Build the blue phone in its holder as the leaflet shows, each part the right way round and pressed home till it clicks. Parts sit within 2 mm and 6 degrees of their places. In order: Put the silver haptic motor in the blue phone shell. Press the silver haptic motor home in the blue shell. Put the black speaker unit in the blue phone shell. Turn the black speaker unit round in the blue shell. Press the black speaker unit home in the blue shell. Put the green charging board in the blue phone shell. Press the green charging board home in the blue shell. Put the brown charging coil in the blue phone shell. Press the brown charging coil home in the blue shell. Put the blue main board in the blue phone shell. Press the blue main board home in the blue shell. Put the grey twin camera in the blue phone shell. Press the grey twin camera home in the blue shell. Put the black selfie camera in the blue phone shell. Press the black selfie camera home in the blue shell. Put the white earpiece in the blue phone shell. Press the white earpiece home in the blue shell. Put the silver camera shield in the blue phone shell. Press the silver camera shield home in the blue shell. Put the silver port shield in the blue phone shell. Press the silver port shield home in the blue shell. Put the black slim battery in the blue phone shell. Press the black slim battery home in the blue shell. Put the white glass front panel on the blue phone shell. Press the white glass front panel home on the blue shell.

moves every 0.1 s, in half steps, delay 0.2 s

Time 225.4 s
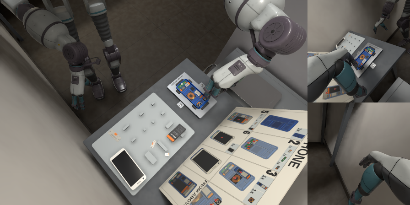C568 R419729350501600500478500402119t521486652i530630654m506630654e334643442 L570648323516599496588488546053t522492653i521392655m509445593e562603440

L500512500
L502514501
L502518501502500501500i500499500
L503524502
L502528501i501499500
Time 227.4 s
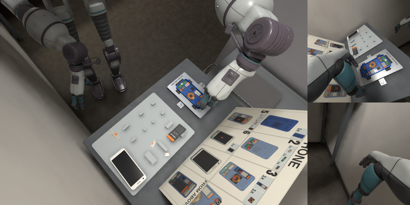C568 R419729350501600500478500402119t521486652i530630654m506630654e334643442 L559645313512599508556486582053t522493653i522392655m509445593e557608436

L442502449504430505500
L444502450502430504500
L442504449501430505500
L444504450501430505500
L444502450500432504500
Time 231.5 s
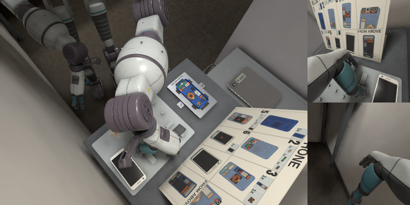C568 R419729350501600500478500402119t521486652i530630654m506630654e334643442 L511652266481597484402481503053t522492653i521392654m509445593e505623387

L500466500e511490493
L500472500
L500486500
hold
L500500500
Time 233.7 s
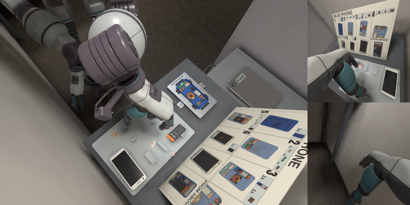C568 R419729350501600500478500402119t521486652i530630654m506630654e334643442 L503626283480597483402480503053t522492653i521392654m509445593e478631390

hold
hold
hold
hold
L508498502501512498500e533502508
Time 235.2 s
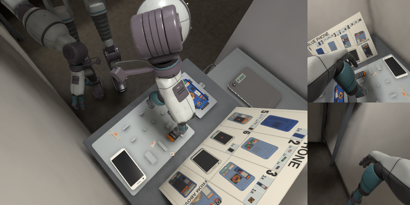C568 R419729350501600500478500402119t521486652i530630654m506630654e334643442 L518622289487599503435489576053t522492653i521392654m509445593e522625405

L540488515496568495500
L542488516496568495500
L542488516495568497500
L542488516492568498500
L539490516492568498500
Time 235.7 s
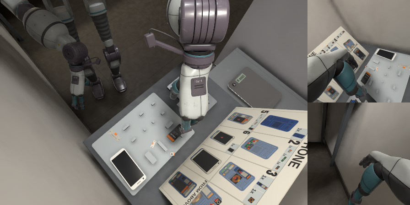C568 R419729350501600500478500402119t521486652i530630654m506630654e334643442 L528620292496600506488494599053t522492653i521392654m509445593e538619414

L536490517492564498500
L534490513493556500500
L527492509495544501500
L519494507497530501500
L509498505499516502500
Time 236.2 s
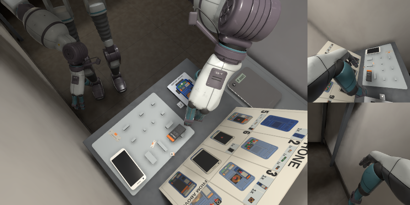C568 R419729350501600500478500402119t521486652i530630654m506630654e334643442 L537617296500600500538499593053t522492653i521392654m509445593e548612419

hold
L500500500
L500500500500500500500
hold
hold
hold
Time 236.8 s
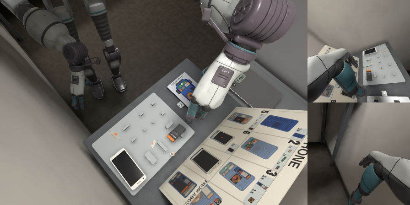C568 R419729350501600500478500402119t521486652i530630654m506630654e334643442 L538617296500600500544500590053t522492653i521392654m509445593e549611419

L496514488504494500500
L490530473508488502500
L482550456512482503500
L481562447514478504500
L476572439518474506500
L475578436518470509500
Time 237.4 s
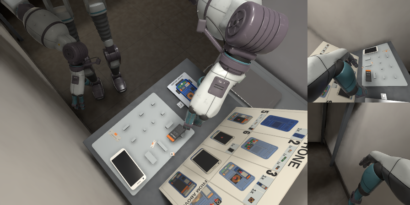C568 R419729350500600500478500402119t521486652i530630654m506630654e334643442 L535624291498600506536495593053t522492653i521392654m509445593e545612412

L476574439516472508500
L481564447513476505500
L484548460509482505500
L489532472505486503500
L497518486502492501500
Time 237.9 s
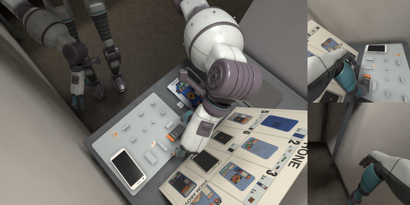C568 R419729350500600500478500402119t521486652i530630654m506630654e334643442 L529642277488597520516482597053t522492653i521392654m509445593e535613399

hold
L500500500
hold
hold
hold
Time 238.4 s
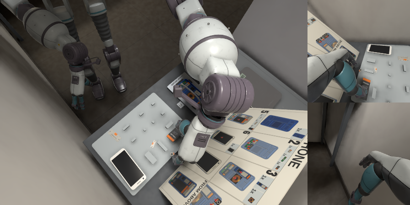C568 R419729350501600500478500402119t521486652i530630654m506630654e334643442 L528645274485597521511481598053t522492653i521392654m509445593e533613398

hold
L500514500
L500526500
L500534500
L500526500
L500518500500498500500
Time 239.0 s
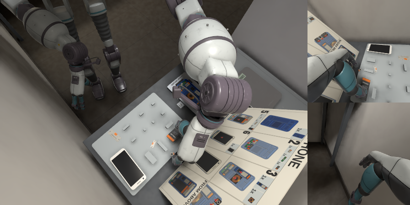C568 R419729350500600500478500402119t521486652i530630654m506630654e334643442 L528648274486597521511481598053t522492653i521392654m509445593e532614398

L500512500
L500504504
L498502511
L500500516
L499500521
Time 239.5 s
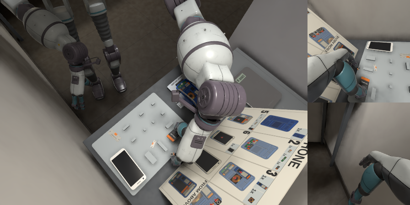C568 R419729350501600500478500402119t521486652i530630654m506630654e334643442 L528652275485597521510481598053t522492653i521392654m509445593e532616399

L500500519
L498500515
L500496504
L499492497
L500480496
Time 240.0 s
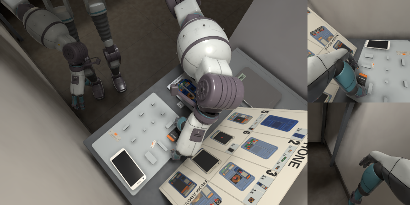C568 R419729350501600500478500402119t521486652i530630654m506630654e334643442 L528652279485597520510481598053t522492653i521392654m509445593e533617403

L499470497
L500466500
L500472500
L500484500
hold
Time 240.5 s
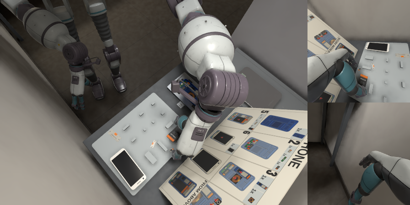C568 R419729350501600500478500402119t521486652i530630654m506630654e334643442 L528646278485597520510481598053t522492653i521392654m509445593e534615402

hold
hold
hold
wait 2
L497500501500494500500
L497500501500486500500
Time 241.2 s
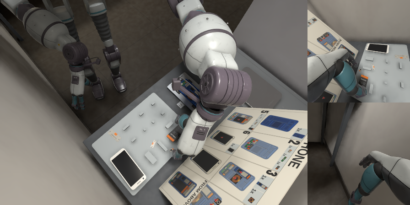C568 R419729350501600500478500402119t521486652i530630654m506630654e334643442 L528644278485597520510481598053t522492653i521392654m509445593e534615401

L495502501500478500500
L493502500500474500500
L491504499500476500500
L494502499500482500500
L497504501500490500500
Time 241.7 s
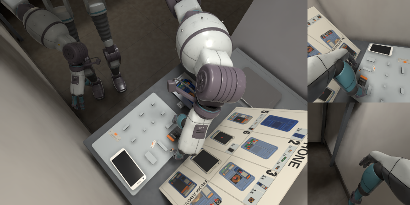C568 R419729350501600500478500402119t521486652i530630654m506630655e334643442 L527644278482597518495481598053t522492653i521392654m509445593e532618403

hold
hold
hold
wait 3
L500512500
L500526500
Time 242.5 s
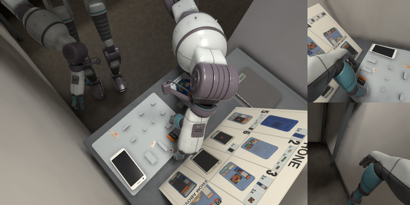C568 R419729350501600500478500402119t521486652i530630654m506630654e334643442 L526645278481597517489481598053t522492653i521392654m509445593e531619404

L500532500501502498500
L501526498
L500518500
L499514502
L500506504
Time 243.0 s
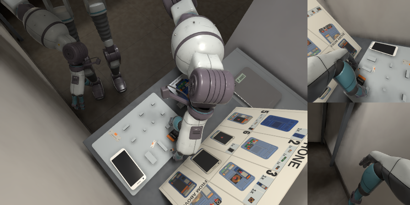C568 R419729350501600500478500402119t521486652i530630654m506630654e334643442 L526651278482597517490481598053t522492653i521392654m509445593e530620405

L499502509
L500500512
L500500512
L500496504
L499492497
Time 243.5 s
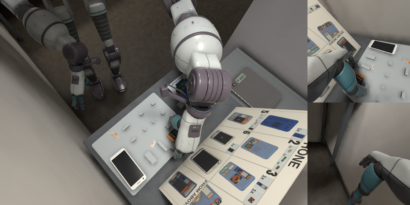C568 R419729350501600500478500402119t521486652i530630654m506630654e334643442 L526652280482597517490481598053t522492653i521392654m509445593e531621407

L500478496
L501468498
L500466500
L500474500
L499486502
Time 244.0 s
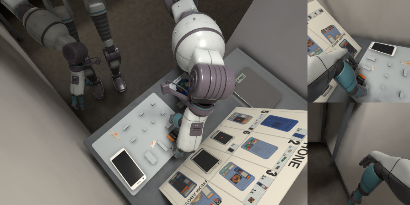C568 R419729350501600500478500402119t521486652i530630654m506630655e334643442 L526646280482597517490481598053t522492653i521392654m509445593e532619406

L500494500
hold
hold
hold
hold
hold
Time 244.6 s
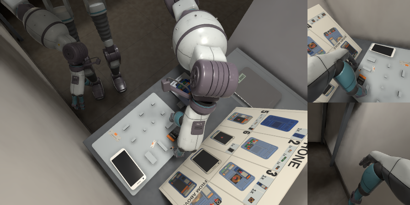C568 R419729350501600500478500402119t521486652i530630654m506630655e334643442 L526644280482597517490481598053t522492653i521392654m509445593e532619405

L498502499500502500500
L498504496499504502500
hold
L500502500500502500500
hold
L500500500
hold
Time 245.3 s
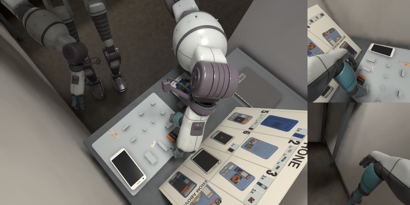C568 R419729350501600500478500402119t521486652i530630654m506630654e334643442 L526645279482597517492481598053t522492653i521392654m509445593e532619405

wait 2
L502514501
L502526501500502500500
L502532501
L501526498
L501518498
L499514502500502500500
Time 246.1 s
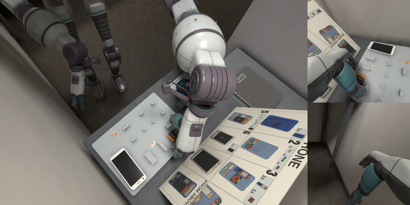C568 R419729350501600500478500402119t521486652i530630654m506630654e334643442 L526649279482597518493481598053t522492653i521392654m509445593e531620405

L500504504
L501502510
L503500514
L503500518
L504500516
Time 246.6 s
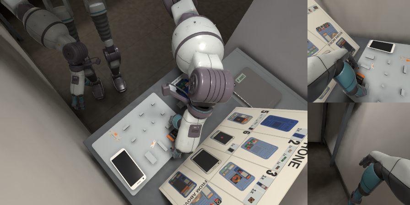C568 R419729350501600500478500402119t521486652i530630654m506630654e334643442 L526652280482597518494481598053t522492653i521392654m509445593e531621407

L502498513
L501498505
L500492500
L500480496
L499468497
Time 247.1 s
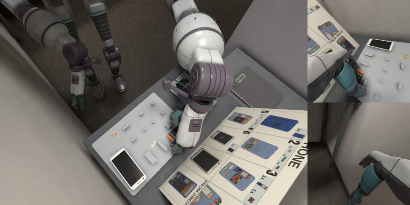C568 R419729350501600500478500402119t521486652i530630654m506630654e334643442 L527651283482597518494481598053t522492653i521392654m509445593e532621409

L500466500
L500472500
L500484500
hold
hold
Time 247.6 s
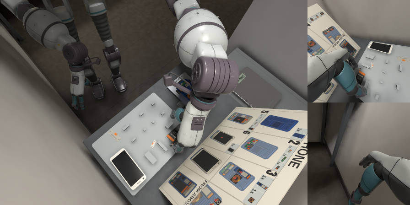C568 R419729350501600500478500402119t521486652i530630654m506630654e334643442 L527645283482597518494481598053t522492653i521392654m509445593e533619408

hold
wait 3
L493500508500490500500
L487502513500480500500
L482504519500476500500
L484502519500478500500
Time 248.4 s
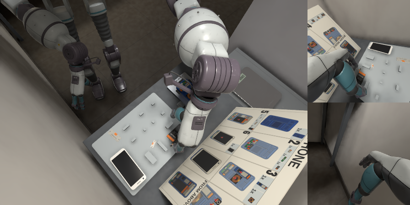C568 R419729350501600500478500402119t521486652i530630654m506630654e334643442 L526644284481597517490481598053t522492653i521392654m509445593e532621410

L490502513500486500500
hold
hold
hold
hold
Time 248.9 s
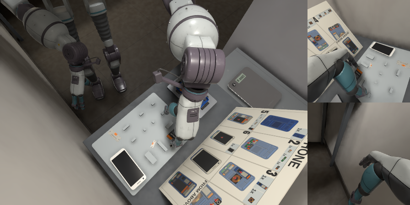C568 R419729350501600500478500402119t521486652i530630654m506630654e334643442 L523645287479597514477481596053t522492653i521392654m509445593e531624413

hold
hold
L497514498
L492528498500502500500
L489534498
L492526498
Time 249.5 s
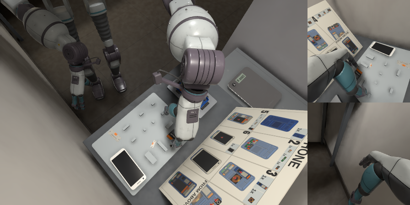C568 R419729350501600500478500402119t521486652i530630654m506630654e334643442 L522648286479597515478481596053t522492653i521392654m509445593e530624413

L497518498
L498512499
L503506495
L503502490
L506500485
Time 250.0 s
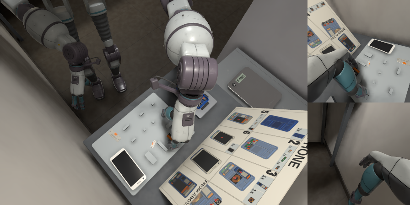C568 R419729350501600500478500402119t521486652i530630654m506630654e334643442 L522652286479597515479481596053t522492653i521392654m509445593e529625413

L507500481
L509500482
L505500487
L503498495
L499492502
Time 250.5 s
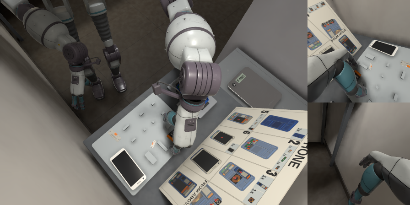C568 R419729350500600500478500402119t521486652i530630654m506630654e334643442 L523652282479597515479481596053t522492653i521392654m509445593e528624410

L500478504
L501468503
L501466498
L500474500
L500484500
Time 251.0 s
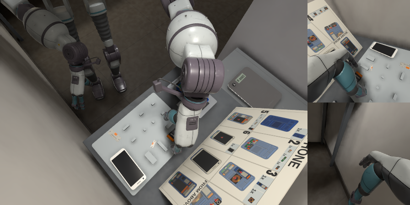C568 R419729350501600500478500402119t521486652i530630654m506630654e334643442 L523647282479597514478481596053t522492653i521392654m509445593e530623409

hold
hold
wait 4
L508486507
L520472514
L536452526
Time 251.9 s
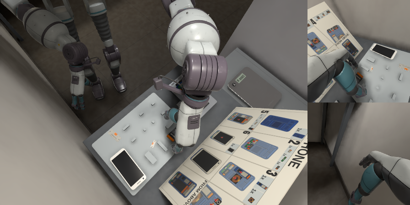C568 R419729350501600500478500402119t521486652i530630654m506630654e334643442 L523645282479597514478481596053t522492653i521392654m509445593e530622409

L547446535
L554438539
L550442537
L540452531
L529466522
